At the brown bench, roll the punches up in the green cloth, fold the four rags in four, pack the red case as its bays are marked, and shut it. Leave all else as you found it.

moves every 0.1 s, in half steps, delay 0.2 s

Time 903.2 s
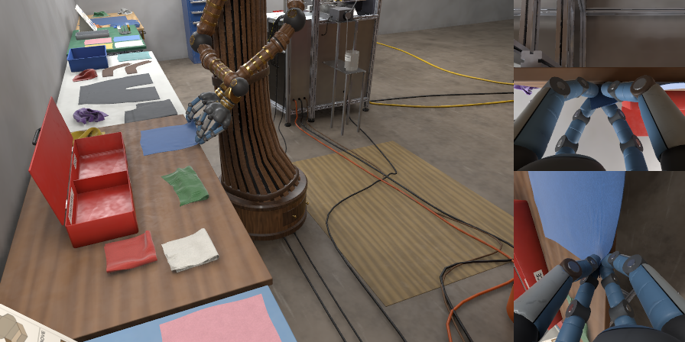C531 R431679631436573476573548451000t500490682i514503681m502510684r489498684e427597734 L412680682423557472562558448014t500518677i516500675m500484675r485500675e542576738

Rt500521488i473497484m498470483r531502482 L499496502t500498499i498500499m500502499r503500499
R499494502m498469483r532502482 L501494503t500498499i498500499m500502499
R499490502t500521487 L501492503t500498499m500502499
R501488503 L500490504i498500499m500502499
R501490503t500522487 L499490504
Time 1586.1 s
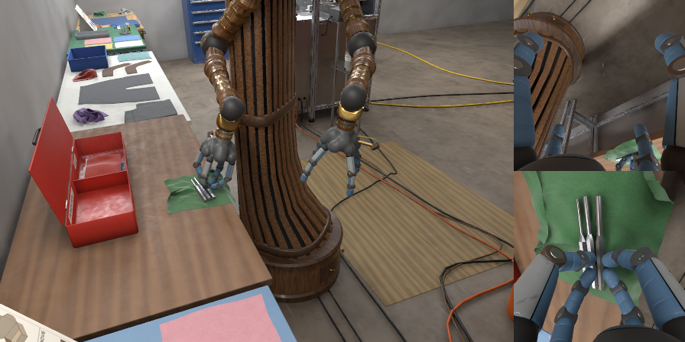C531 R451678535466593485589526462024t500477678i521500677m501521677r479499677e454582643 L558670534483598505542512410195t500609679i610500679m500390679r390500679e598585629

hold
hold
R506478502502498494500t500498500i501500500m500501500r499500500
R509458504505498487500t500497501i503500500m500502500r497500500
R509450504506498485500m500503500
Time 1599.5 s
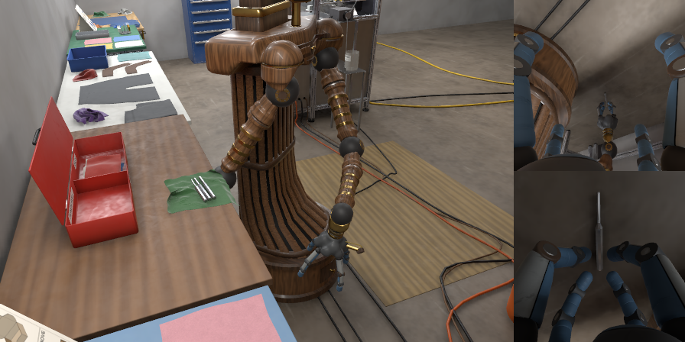C531 R440877563500600500585500553040t500470679i529500679m500530679r470500679e457709593 L558781534483598505542512410195t500609679i610500679m500390679r390500679e598697629

R502508501e502512501 L499510502e497508497
R500524500e502528501 L499526502e497526497
R502540501e508544496 L499540502e497538497
R500548500e516552491 L499546502e497538497
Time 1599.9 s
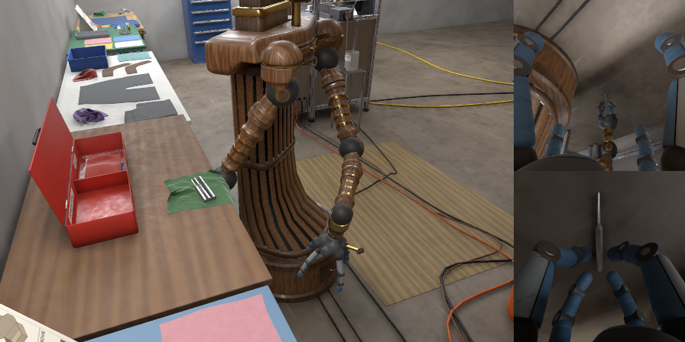C531 R440878563500600500585500552040t500470679i529500679m500530679r470500679e458710593 L558782534483598505542512410195t500609679i610500679m500390679r390500679e598697629

R500548500e519552490 L500546500e497538497
R500542500e506544496 L500540500e497538497
R499526502e479528509 L501526503e503540499
Re479512509 Le503522499
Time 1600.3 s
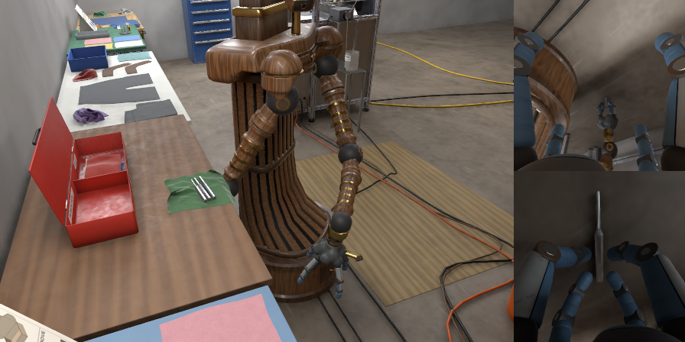C531 R440887563500600500585500552040t500470679i529500679m500530679r470500679e461720592 L558791534483598506541512410195t500609679i610500679m500390679r390500679e598706629

R500498500 L499500502
hold
hold
hold
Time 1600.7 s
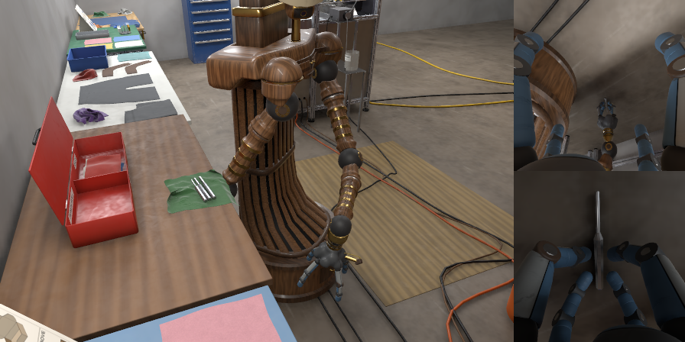C531 R440892563500600500585500552040t500470679i529500679m500530679r470500679e457723594 L558796534483598505542512410195t500609679i610500679m500390679r390500679e598711629

R507506498500498500500t500501500i498500499m500498499r502500499
R513512499i499500500m500499500r501500500
R513512499t500501500m500499500
R506508502
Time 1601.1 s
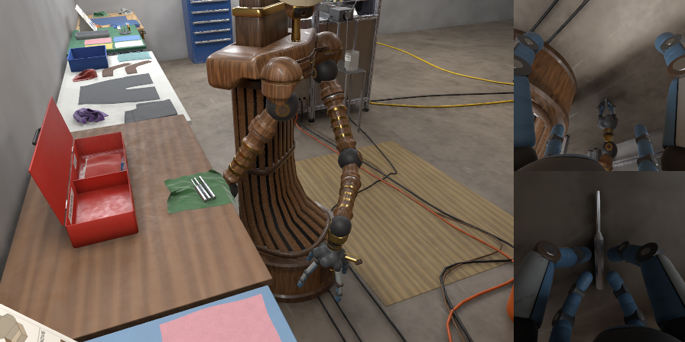C531 R440892563500600500585500553040t500470679i529500679m500530679r471500679e459724593 L558796534483598505542512410195t500609679i610500679m500390679r390500679e598711629

hold
R500502500
Ri501500500
hold
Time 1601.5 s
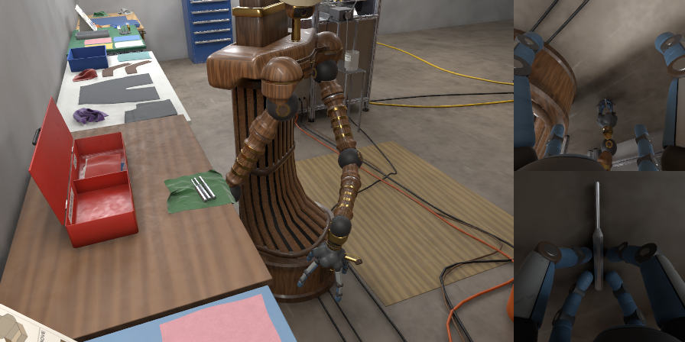C531 R442894563500600500585500553038t500471679i528500679m500529679r471500679e462726592 L558796534483598505542512410195t500609679i610500679m500390679r390500679e598711629

R502502501t500502500i497500500m500497500r503499500
Rt500505500i495500500m500495500r505499500
hold
Rt500505500i495500500m500494500r506500500
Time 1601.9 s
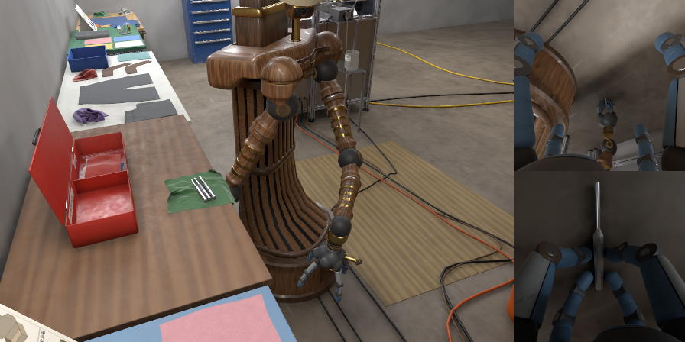C531 R442894563500600500585500553037t500472679i527500679m500529679r472500679e462726592 L558796534483598505542512410195t500609679i610500679m500390679r390500679e598711629

Rt500502500i495500500m499493499r506500499
Rt500499500i495500500r506500500
Ri494500500m500493499r506500500
Ri500499500m500497500r500501500
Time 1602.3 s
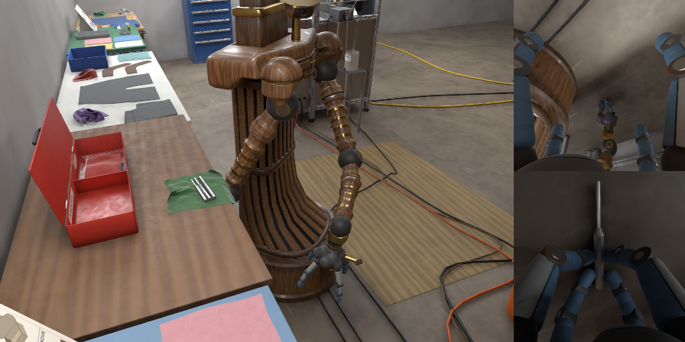C531 R442894563501600500585499553029t500477679i522500679m500526680r478500679e462726592 L558796534483598505542512410195t500609679i610500679m500390679r390500679e598711629

Rt500506498i493499496m500493496r507500496
Rt500510495i487498492m499487492r513500492
Rt500513494i482499490m499483490r518500490
R502500501r516502491
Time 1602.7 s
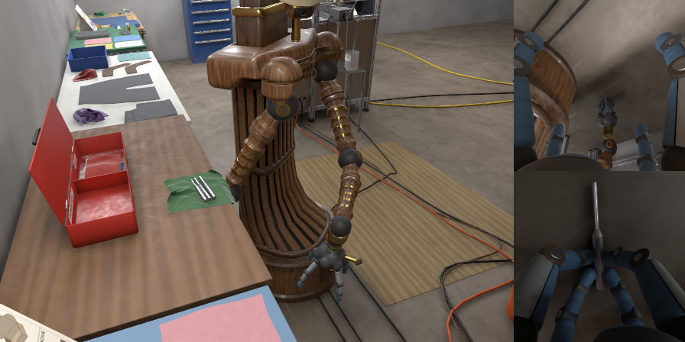C531 R442894563500600500585500553024t500478678i519501678m501521678r480500679e462726592 L558796534483598505542512410195t500609679i610500679m500390679r390500679e598711629

Ri486496492m496489494r513504493
Rm495491495r511506494
Ri487493493m495491496r510506495
Rt500506496i491493495m495495498r506507497
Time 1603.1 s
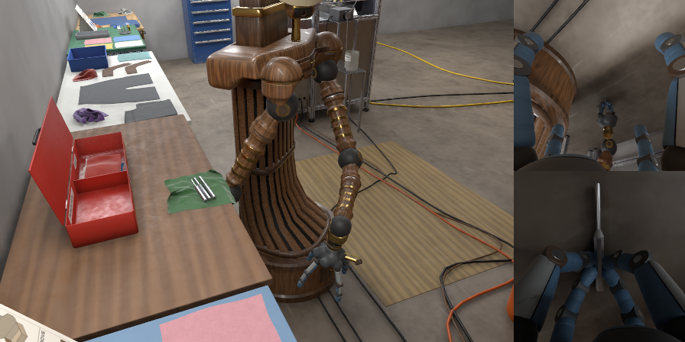C531 R442894563500600500585500553016t500480677i515504676m503516675r485496676e462726592 L558796534483598505542512410195t500609679i610500679m500390679r390500679e598711629

Rt500502499i497492499m494501501r501507500
hold
R502496501
R503492499
R503490499
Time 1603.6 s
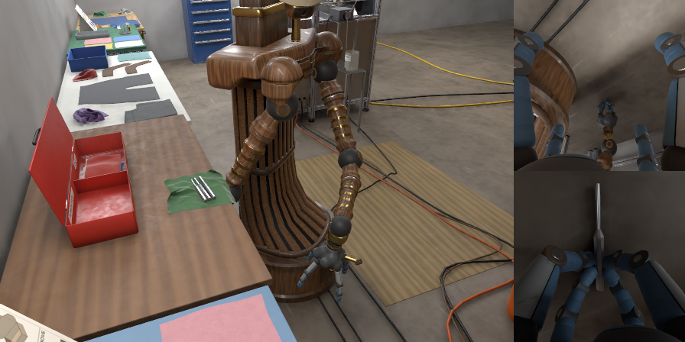C531 R442894563500600500585500553017t500480677i516504677m503517676r485497676e462726592 L558796534483598505542512410195t500609679i610500679m500390679r390500679e598711629

R506488500i496499498m499497498r503502498
R521482501i495500497m499495497r505501497
R539476499500504500500t500502499i494500497m499494497r506501497
R546474498t500503498i493500496m499493496r507501496
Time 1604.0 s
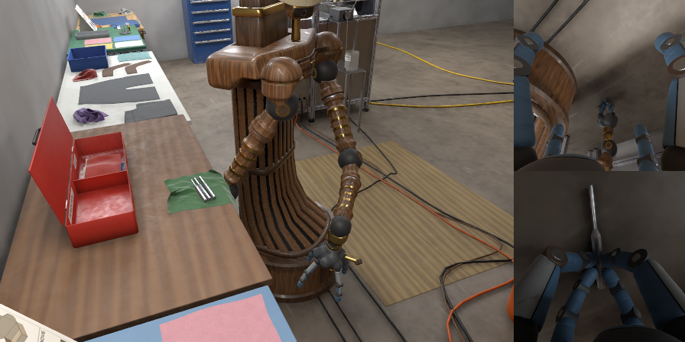C531 R442892563500600500585500553018t500481677i516500677m501519677r483499677e458724593 L558796534483598506542512410195t500609679i610500679m500390679r390500679e598711629

R546476498500504500500t500504498i493499496m499493496r508502495
R529484498t500503498i495500497m498492496r509502495
Rt500503499i495500498m497492496r510503495
Rt500503499i495500497m497491495r511503494
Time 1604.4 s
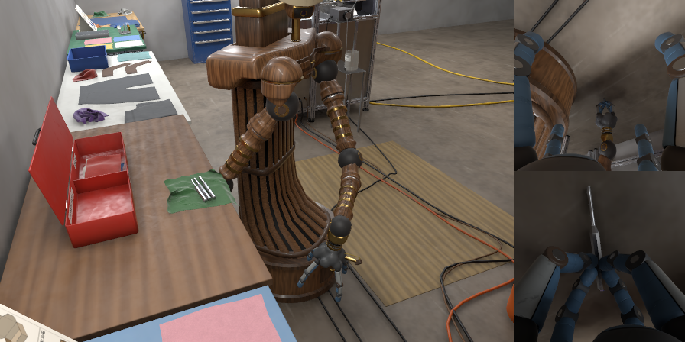C531 R451888562499600500586501551013t500484675i510500674m503516676r484497677e453720599 L558796534483598506542512410195t500609679i610500679m500390679r390500679e598711629

Rt500503498i494500496m497490494r512503493
Rt500503498i494500496m497489494
hold
hold
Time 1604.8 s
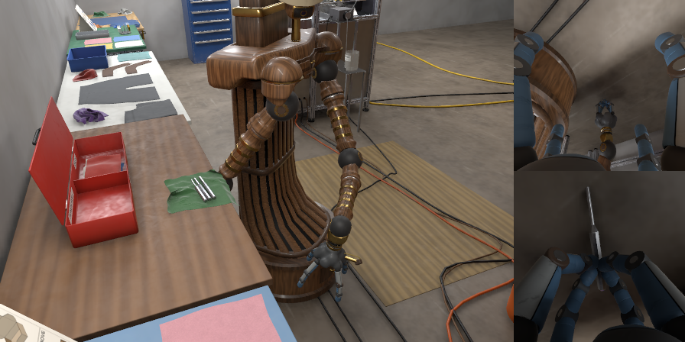C531 R452887562499600500586500551010t500486674i509500673m503516676r485497677e453720600 L558796534483598505542512410195t500609679i610500679m500390679r390500679e598711629

R500498500
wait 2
R498508499
R497516501
R497520501
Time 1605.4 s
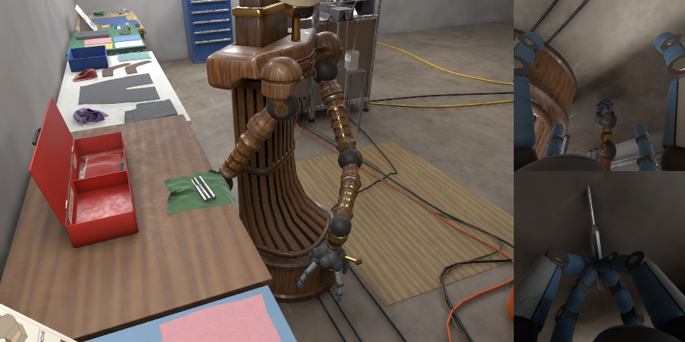C531 R452887562499600500586500551009t500486674i508500673m503515676r485497676e452719600 L558796534483598505542512410195t500609679i610500679m500390679r390500679e598711629

R497520501
R498518499t500503499
R500514500i494500497r508501496
hold
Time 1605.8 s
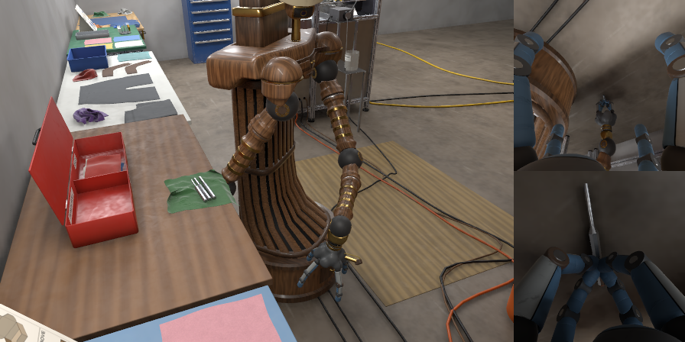C531 R451891562500600500586500551007t500486674i508500672m500513674r490499674e456722595 L558796534483598505542512410195t500609679i610500679m500390679r390500679e598711629

R504510501
hold
hold
Rt500500501i497499498m499493496r504499498
Rt500492503i507499502m499502500r494499501
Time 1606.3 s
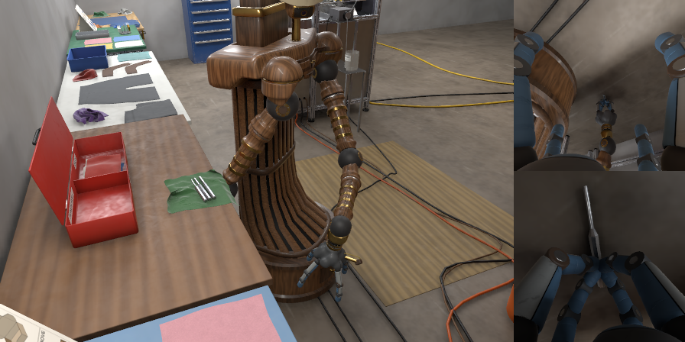C531 R451892562499600500586501551006t500488673i508501673m501514675r491501673e458723594 L558796534483598505542512410195t500609679i610500679m500390679r390500679e598711629

Rt500484505i518499505m499513503r483499504
Rt500481506i522499506m499516504r479499506
Rt500479508m500516504r478500507
Rt500478510m500508502r477500509
Rt500478510
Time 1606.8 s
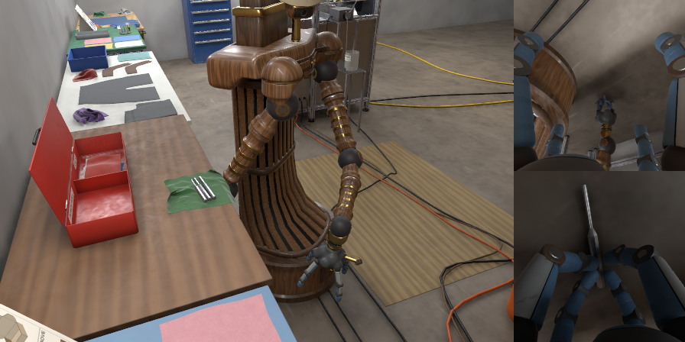C531 R451892562499600500586501551023t500483671i526500678m500526678r484500672e458723594 L558796534483598505542512410195t500609679i610500679m500390679r390500679e598711629

Rt500476511r498500501
R500508504t500474511r504500499
Rt500491504
Rt500504499
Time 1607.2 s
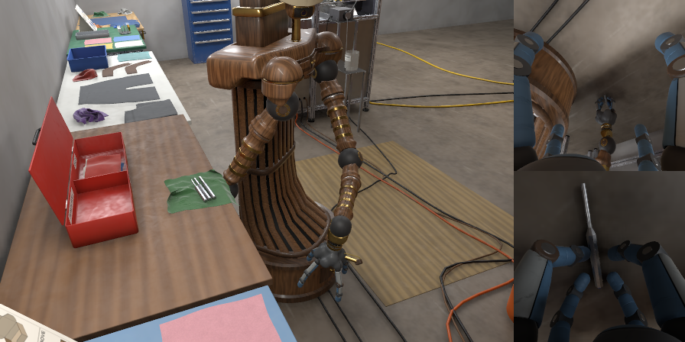C531 R451893562499600500586501551049t500463681i531500679m500531679r465500680e458724594 L558796534483598505542512410195t500609679i610500679m500390679r390500679e598711629

Rt500506499
Rt500507498
R500496500501498498500t500506498
R497494497501492498500t500505498
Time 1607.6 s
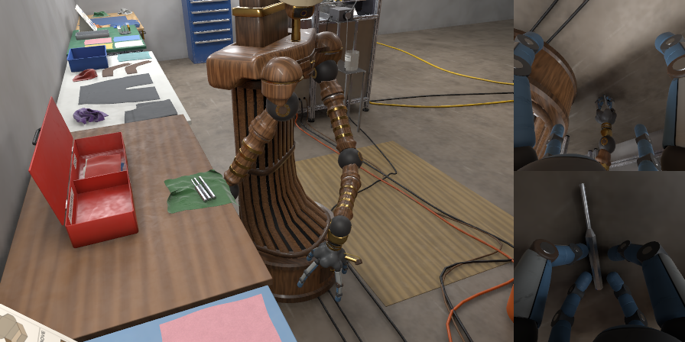C531 R451894562499600500586501551047t500465680i531500679m500531679r469500679e459724593 L558796534483598505542512410195t500609679i610500679m500390679r390500679e598711629

R494492493500486500500t500502499
R493492491498484499500
R494494493498488499500t500501500i498500499m500497499r503500499
R497502497t500504498i493500497m500493497r508500497
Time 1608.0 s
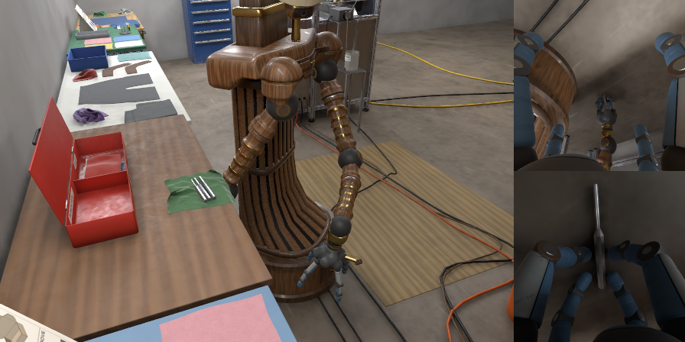C531 R450893561500600500582500557041t500470679i531500679m500531679r469500679e458723592 L558796534483598505542512410195t500609679i610500679m500390679r390500679e598711629

R500508500t500501500i499500500m500499500r501500500
R502510501t500503499i496500499m500496498r504500498
R501506498i496500499m500496498r504500498
Rt500503499i495500498m500494498r505500498
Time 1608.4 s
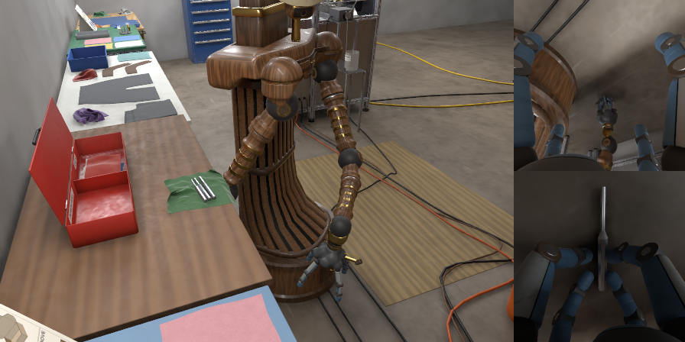C531 R449894561500600500580500560036t500472678i528500677m500528678r473500678e459724590 L558796534483598505542512410195t500609679i610500679m500390679r390500679e598711629

R500500500t500503499i495500498m500495499r505500499
Rt500497502i504500503m500505503r495500503
Rt500496502i506500503m500506503
Rt500495502r493500503
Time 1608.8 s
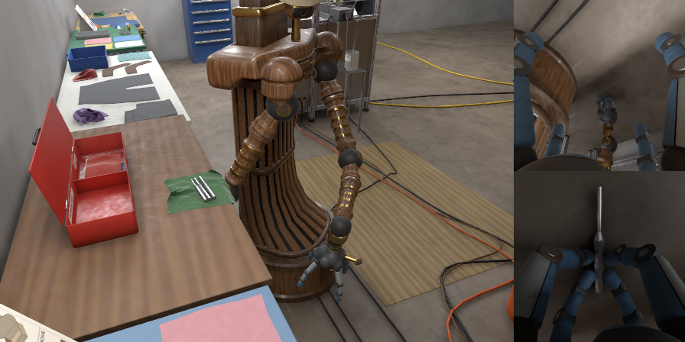C531 R449895560500600500580500560028t500475677i523500676m500522676r478500676e460725590 L558796534483598505542512410195t500609679i610500679m500390679r390500679e598711629

Rt500495503m500504502
Rt500495503i504500502r495500502
R495496502i504500502m500504502
R486492503t500494502i504500502
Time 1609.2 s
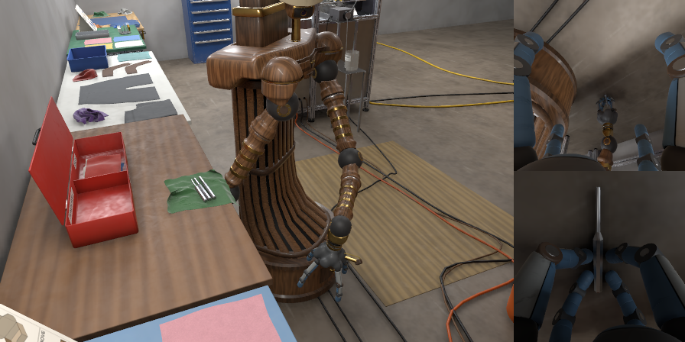C531 R449894560500600500580500560033t500474678i526500678m500526678r473500678e460725590 L558796534483598505542512410195t500609679i610500679m500390679r390500679e598711629

R487494501
R494498500t500499500i500500499m500500499r501500500
R497502501t500502499i499500499m500499499r502500499
R497504501
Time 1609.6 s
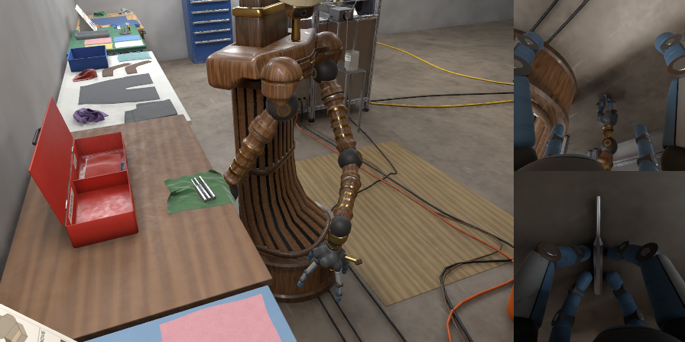C531 R447894561500600500580500560042t500468680i530500680m500530680r469500680e459724590 L558796534483598505542512410195t500609679i610500679m500390679r390500679e598711629

Rt500503499i499500500
hold
hold
Rt500503500i498499500m500498500r502500500
Rt500505500i495499500m500495500r505500500
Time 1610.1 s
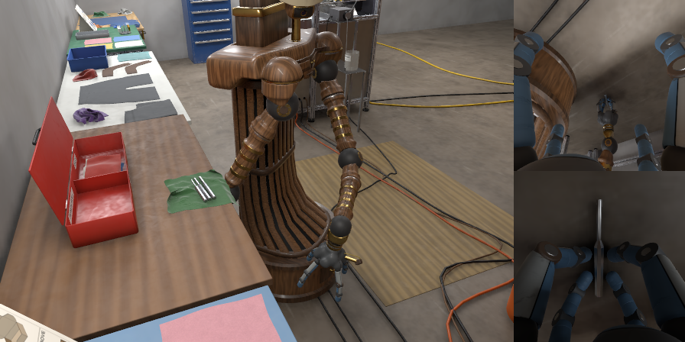C531 R446894561500600499580500560039t500471679i529501679m500529679r471500679e460725590 L558796534483598505542512410195t500609679i610500679m500390679r390500679e598711629

Rt500505500
Rt500506500i495500500m500495500r505500500
Rt500506499i495500500m500495500r505500500
Rt500507499i499500500m500495500r505500500
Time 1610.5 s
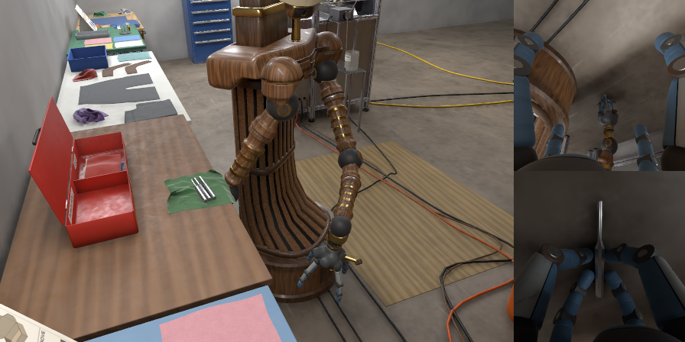C531 R446894560499600499580501560032t500474680i525500679m500525679r475500679e460724590 L558796534483598505542512410195t500609679i610500679m500390679r390500679e598711629

Rt500507499i501500500m500495500r505500500
Rt500502498i496501498m500497498r504501498
Rt500505497i488500495m500492496r509502495
Rt500508495i482499491m499487492r514502492
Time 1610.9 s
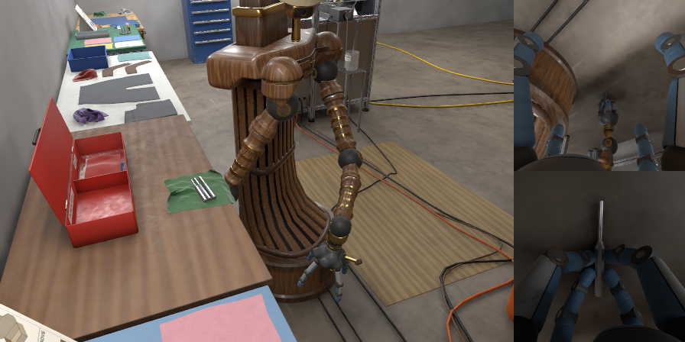C531 R446894560500600499580501560022t500479680i524500679m500521679r479498680e460724590 L558796534483598505542512410195t500609679i610500679m500390679r390500679e598711629

Rt500510495m499485492r515503492
Ri488496493m498488493
Ri491494495m496491495r512505493
Rt500509495i492493496m495493496
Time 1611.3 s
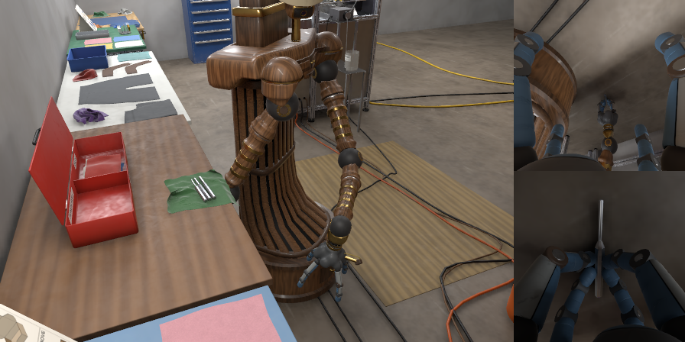C531 R446894561500600499580500560016t500480678i516503676m503516676r483497677e460725590 L558796534483598505542512410195t500609679i610500679m500390679r390500679e598711629

hold
R502500501i492492496m494493496
R502498501
R502496501i492491495m493493496r510506494
